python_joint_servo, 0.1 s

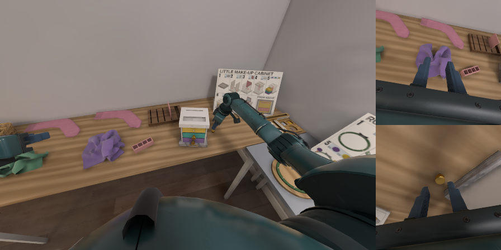R joints 45 32 -33 62 51 -83 -31, 588 -321 59, 17 15 -97, -63 77 0, 35. L joints 79 95 -83 132 49 -43 -129, 465 355 298, 82 -8 -56, -10 -100 1, 30. Torso joints 455. Base. Head -15 44. Camera 109 -21 587, 70 -19 -69, -26 -97 0
right.servo_j([0.792, 0.561, -0.569, 1.087, 0.894, -1.450, -0.533])
right.gripper.move(0.035)
left.servo_j([1.386, 1.656, -1.449, 2.309, 0.848, -0.746, -2.253])
left.gripper.move(0.030)
torso.move(0.455)
base.move(0.000, 0.000, 0.000)
head.move(-0.261, 0.768)

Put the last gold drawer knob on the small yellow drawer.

right.servo_j([0.772, 0.544, -0.575, 1.057, 0.883, -1.408, -0.544])
head.move(-0.259, 0.768)
